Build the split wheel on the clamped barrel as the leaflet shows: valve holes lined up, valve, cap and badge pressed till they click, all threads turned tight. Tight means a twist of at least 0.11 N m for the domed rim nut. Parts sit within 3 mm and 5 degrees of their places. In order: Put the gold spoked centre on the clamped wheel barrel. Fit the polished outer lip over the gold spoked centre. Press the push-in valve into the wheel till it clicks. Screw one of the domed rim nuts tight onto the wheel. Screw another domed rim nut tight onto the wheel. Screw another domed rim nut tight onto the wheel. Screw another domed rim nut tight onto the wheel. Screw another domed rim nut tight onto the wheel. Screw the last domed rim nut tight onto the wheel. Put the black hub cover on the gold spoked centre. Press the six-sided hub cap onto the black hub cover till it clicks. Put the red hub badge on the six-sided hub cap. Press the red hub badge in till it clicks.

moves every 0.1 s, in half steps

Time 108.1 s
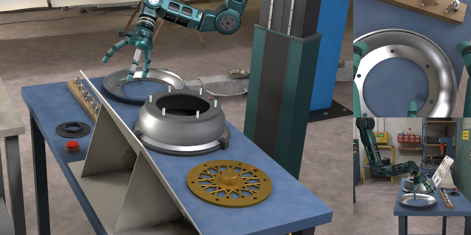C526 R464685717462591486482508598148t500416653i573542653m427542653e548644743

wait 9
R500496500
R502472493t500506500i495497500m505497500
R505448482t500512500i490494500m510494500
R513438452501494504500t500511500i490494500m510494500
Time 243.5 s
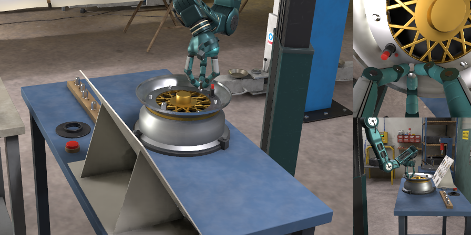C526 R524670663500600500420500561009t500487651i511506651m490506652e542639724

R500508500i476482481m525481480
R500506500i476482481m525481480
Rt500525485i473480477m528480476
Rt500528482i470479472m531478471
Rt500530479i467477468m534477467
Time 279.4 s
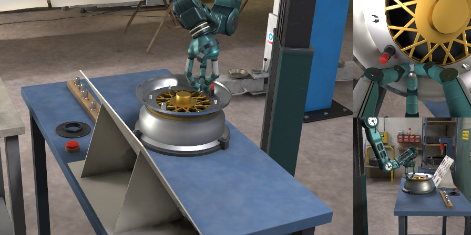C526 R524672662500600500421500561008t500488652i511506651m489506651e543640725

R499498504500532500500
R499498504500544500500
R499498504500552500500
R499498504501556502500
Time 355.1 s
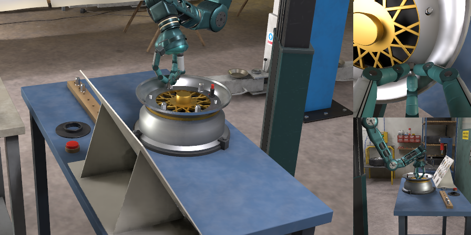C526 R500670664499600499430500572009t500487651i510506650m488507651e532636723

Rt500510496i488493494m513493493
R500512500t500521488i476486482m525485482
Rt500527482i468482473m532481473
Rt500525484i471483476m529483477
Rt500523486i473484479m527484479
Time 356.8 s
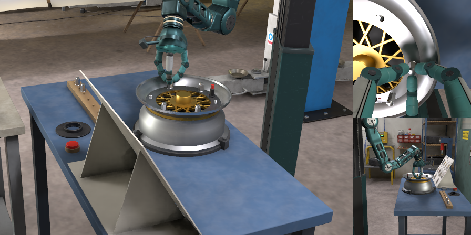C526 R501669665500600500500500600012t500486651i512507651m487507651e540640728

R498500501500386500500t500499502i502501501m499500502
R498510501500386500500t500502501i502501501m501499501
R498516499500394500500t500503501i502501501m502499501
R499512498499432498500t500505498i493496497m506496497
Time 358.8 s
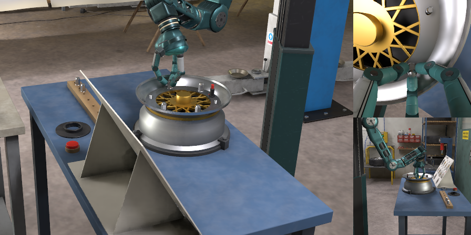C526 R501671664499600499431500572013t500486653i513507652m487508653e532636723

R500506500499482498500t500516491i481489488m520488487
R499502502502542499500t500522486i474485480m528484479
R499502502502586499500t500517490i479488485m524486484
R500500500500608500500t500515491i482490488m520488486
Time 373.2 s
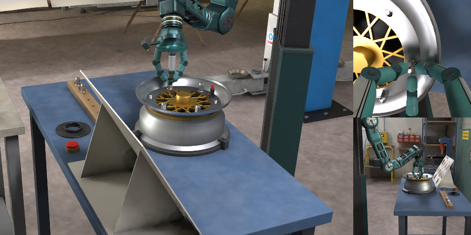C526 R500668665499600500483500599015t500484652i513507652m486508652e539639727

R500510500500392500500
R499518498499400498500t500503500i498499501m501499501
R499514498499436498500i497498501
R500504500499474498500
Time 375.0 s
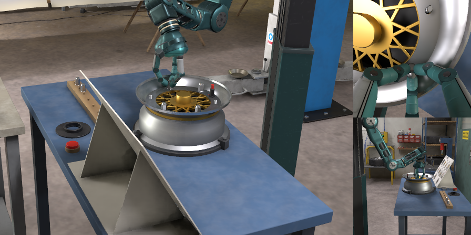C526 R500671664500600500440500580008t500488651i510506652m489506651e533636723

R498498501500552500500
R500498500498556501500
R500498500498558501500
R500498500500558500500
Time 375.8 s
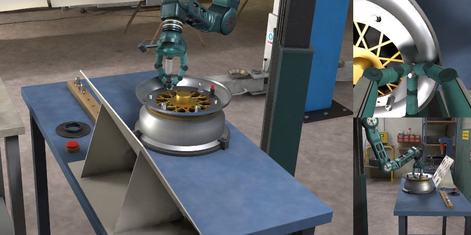C526 R500671665500600500516500599008t500488651i510506652m489506651e541640729

R500498500500552500500
R499498498500534500500
hold
hold
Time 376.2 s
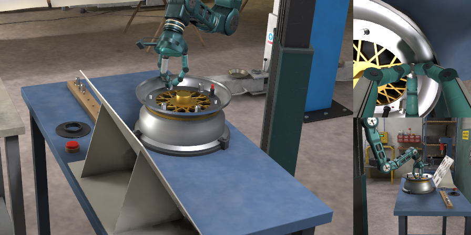C526 R500671665500600499539501592008t500488651i510506652m489507652e543641730

Rt500528481i465479468m534479469
R500496500t500514492i481489487m519489488
R500496500500500500500t500499500i499500500m501500500
R500494500i501500500m499500500
R498490501t500499500i501501500m499500500
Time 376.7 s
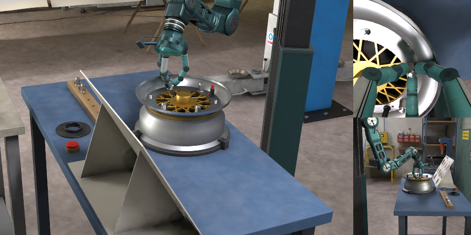C526 R500671665500600499538501592013t500486652i512507653m486508653e543641729

R497470503498502501500t500499499i501501499m499500499
R490450509497504503500t500501499i499499499m502499499
R464454527485512513500t500496500i504503500m497501499
R436474546473520522500i505503500
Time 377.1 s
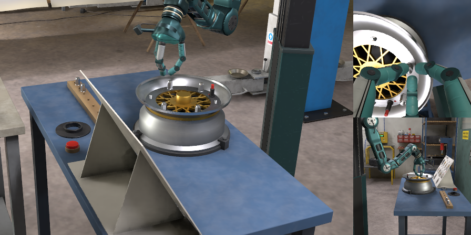C526 R495662668493599492544510589016t500484651i514508652m486508652e542641730

R421496559465524529500t500495501m496502500
R418506560466524533500t500497501
R415512558475524528500
R409516554485524519500m499501501
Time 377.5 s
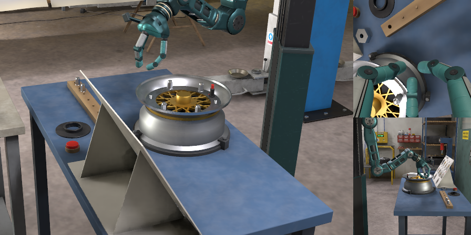C526 R477663679471592474553538576023t500480652i517510652m483510652e550644743

R406522550495522510500
R404524549500522506500
R403524547501520504500
R406526549504518501500
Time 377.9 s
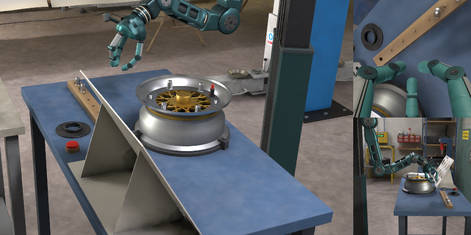C526 R457668689465591478562540567024t500480652i517510652m482510653e545643743

R405526547509514489500
R404530543516512477500
R406532536521512465500
R415534531521510458500
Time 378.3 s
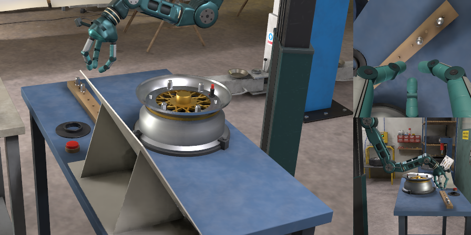C526 R438675698482598491574519565024t500480652i517510652m482510653e526637737

R430536525518508461500
R445540520512506471500
R470542513508504485500
R492536507503502495500
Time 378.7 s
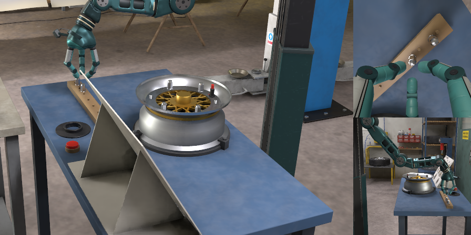C526 R429683702500600500578500563024t500480652i517510652m482510653e506625733

R502524501
R502510499
hold
hold
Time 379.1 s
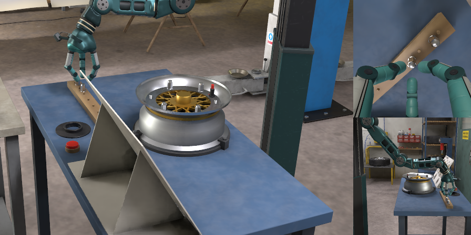C526 R429685702500600500578501562024t500480652i517510652m482510653e506625733

hold
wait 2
R499502498
R499502498
hold
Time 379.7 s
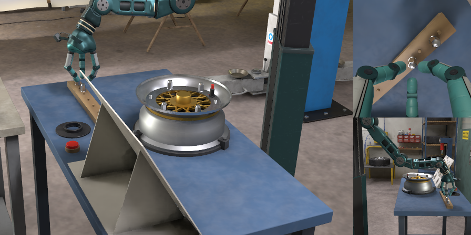C526 R429685702499600500578501562024t500480652i517510652m482510653e506625733

hold
hold
R502510501
R503520503501500498500
R503528503
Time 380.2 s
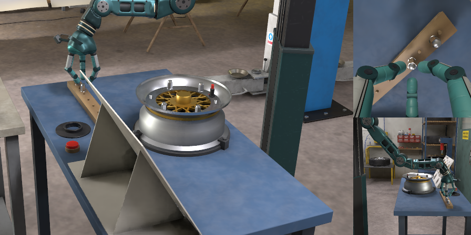C526 R429688702500600500578500563024t500480652i517510652m482510653e506625733

R500526500
R500524500
R499518498
R500510500
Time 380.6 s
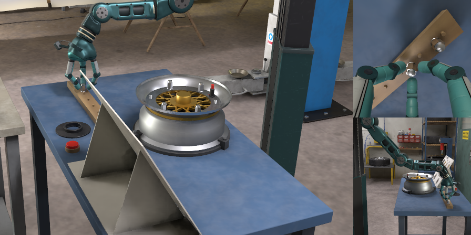C526 R429692702501600500578499562024t500480652i517510652m482510653e505624733

hold
hold
Rt500502501i499499501m503498500
Rt500504501i497498501m505497500
Rt500505500i496498500
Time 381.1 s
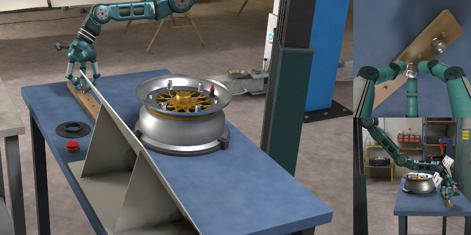C526 R429693702500600500578500562021t500482653i516509653m484509653e505624733

Rt500506500i495497500m505497500
Rt500505500i495497500m504497500
Rt500509496i489494494m512493494
Rt500520487i475486481m525486481
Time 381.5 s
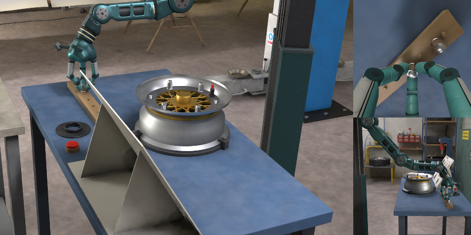C526 R429693702500600500578500562012t500486653i512507653m488507653e505624733

Rt500524484i471483476m529483476
Rt500520488i476486482m525486481
Rt500522486i473484479m528484478
Rt500523485i471483477m529483476
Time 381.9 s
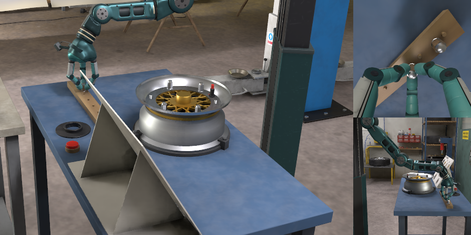C526 R429693702500600500578499562009t500488652i511506651m489506652e505624733

Rt500524484i471483476m530483475
hold
R500496500500498500500i470483475m530482474
R503474495499494502500t500524484m531482474
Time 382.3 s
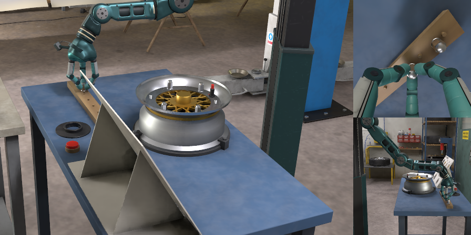C526 R429692702500600500577500563008t500488651i511506651m489506652e505624733

R509452487497486509500t500525484i469482474m531482473
R521440473494476521500
R534442461490468530500
R543450454488462537500
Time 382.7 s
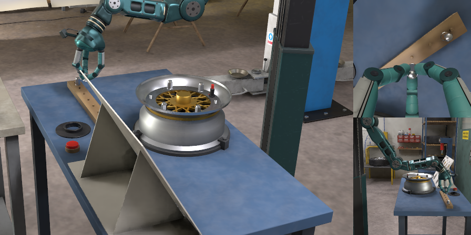C526 R434680695484599493564515576008t500488651i511506651m489506652e514631734

R545456453487460541500
R548462450490456538500
R551464445495454533500
R554464442501450525500
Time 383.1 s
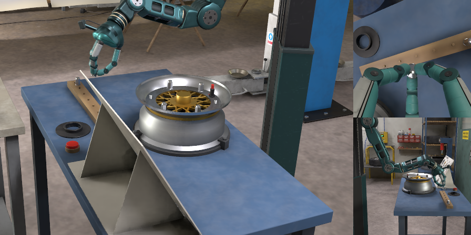C526 R443672684464591480531532590008t500488651i511506651m489506652e528638737

R555466440509446516500
R555470440514444511500
R554472442515444508500
R555474446515444508500
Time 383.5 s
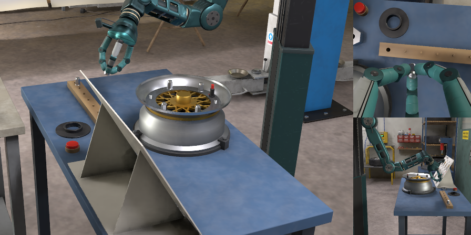C526 R455666672465590474490524597008t500488651i511506651m489506652e529638735

R556478448513444509500
R554480449515444508500
R554482449516446506500
R552484451522448498500
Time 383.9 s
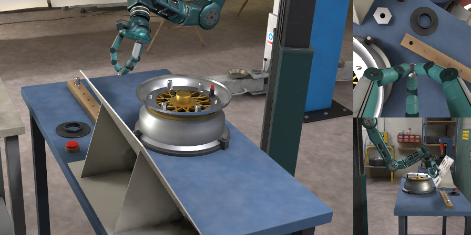C526 R467662662471591472453512587008t500488651i511506651m489506652e527636729

R551488454526450490500
R547490453529452485500
R547494455532456482500
R548498457530458481500
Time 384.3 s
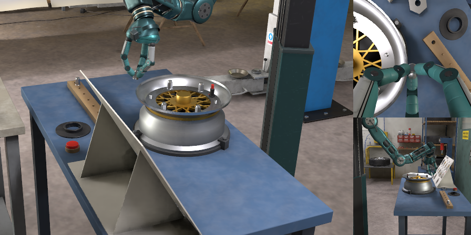C526 R477660653488598485427501568008t500488651i511506651m489506652e519627716

R546502459528460481500
R546510464523464485500
R539516470517470489500
R525528480510480493500
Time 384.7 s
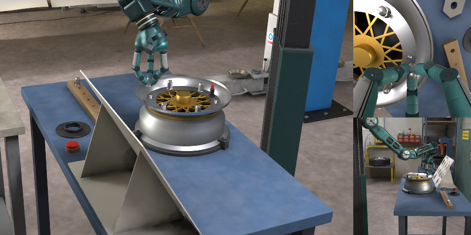C526 R486663646499600499412500548008t500488651i511506651m489506652e515617704

R512532490503488497500
R504522499
R501508502
hold
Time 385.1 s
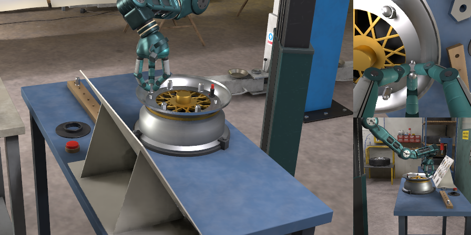C526 R487667645500600500411500545008t500488651i511506651m489506652e515616702

hold
hold
R499502498
R498506499
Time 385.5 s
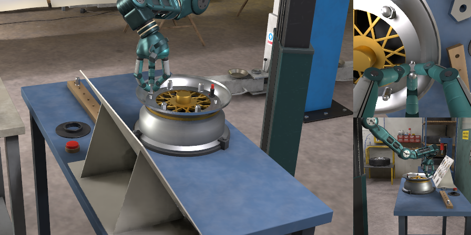C526 R487667645500600500411500545008t500488651i511506651m489506652e515616702

R498508499500502500500
R498510501
R500510500
R500510500
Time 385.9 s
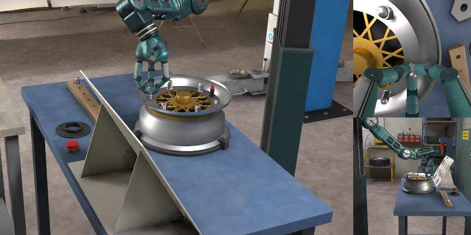C526 R487669645500600500411500546008t500488651i511506651m489506652e515616702

R500510500
R500508500
R500506500
R500502500
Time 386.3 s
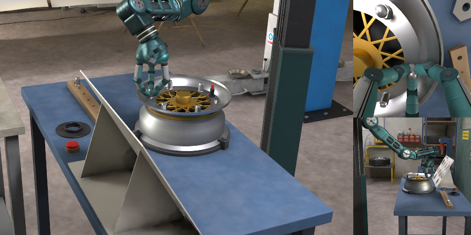C526 R487671645500600500411500546008t500488651i511506651m489506651e515616702

hold
hold
R498500501500550500500
R498500501502598499500
R498500501500622500500
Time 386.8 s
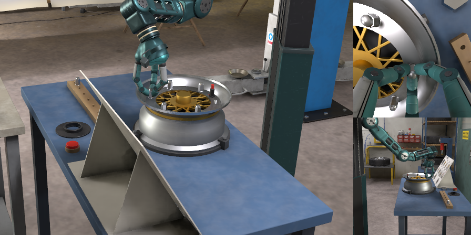C526 R487671645500600501431500572008t500488651i511506651m489506652e519621706

R498502501500624500500
R498500501499624502500
R500500500501616502500t500519488i475486481m525485481
R500490500498572501500t500507497i491495495m509495495
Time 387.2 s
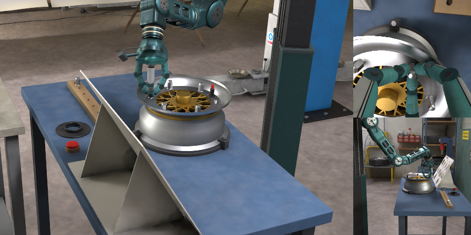C526 R487671645500600501511499599009t500488651i511506651m489506652e528630712

R500482500498520501500t500499500i501500500m499500500
R498482501500456500500t500499500
R498484501500408500500t500499499i501501499m499500499
R501494502500382500500t500498499i501501499m500500499
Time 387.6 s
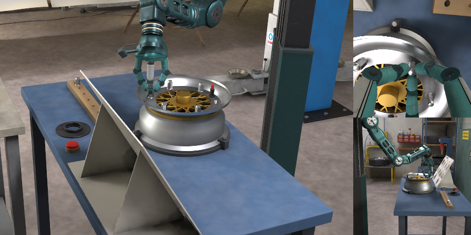C526 R487668645500600500491500600012t500486652i512507651m487507652e526628711

R500500500500374500500t500501501i499500501
R499510498499374498500t500504499i494497498m506496497
R501518498499390498500t500513494i483490491m517490490
R502516501501474498500t500508496i490494494m511493494
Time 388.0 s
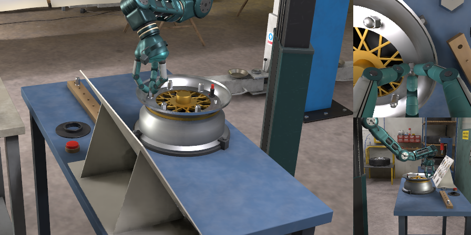C526 R487669645499600500419500559008t500487651i509505650m488507651e517618704

R501514504501564498500t500502499i499499499m506497498
R501514504501614498500
R501514502501624498500
R502514501502626499500m505497498
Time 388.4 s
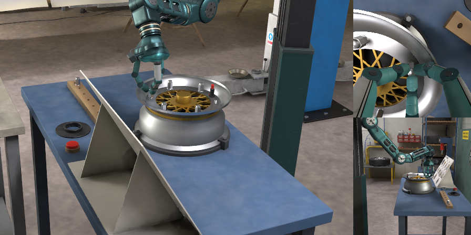C526 R487669645500600500467500594009t500487651i510506650m488507651e523626710

R502512501500618500500t500502499m504498498
R502504499498578501500t500501500i499500500m501499500
R502498499500524500500t500499500i501500500m499500500
R502496499502458499500t500499500m499501500
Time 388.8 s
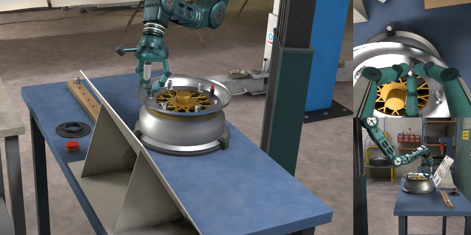C526 R487669645500600500520500598011t500486651i511506651m488507651e529630712

R500496500500408500500t500498500i502501500m498501500
R500496500499384498500t500497500i502501500m497501500
R500500500499378498500t500500502i501500502m500500502
R498508499499376498500t500502501i499499501m502499501
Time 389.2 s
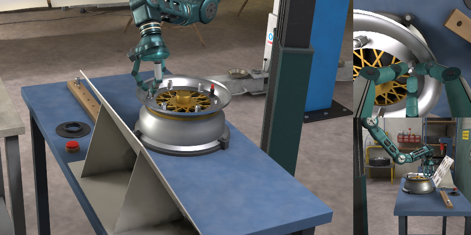C526 R487668645500600501449499586016t500484652i513507651m486508651e521624708

R499516498498392499500t500503501i498499501
R499512498498474499500t500505497i495497497m505497497
R500506500500564500500t500514492i483490489m517490489
R501502502500614500500t500522486i474485479m527484479
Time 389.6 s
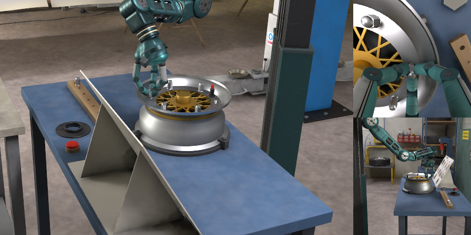C526 R487671645500600501431500572010t500487652i511506651m487507652e519621706

R501500502500626500500i475486481
R501498502500626500500t500523486i473484478m529484477
R502496499501616502500t500518490i478487484m523487484
R502490499499574502500t500506497i492495496m508495496
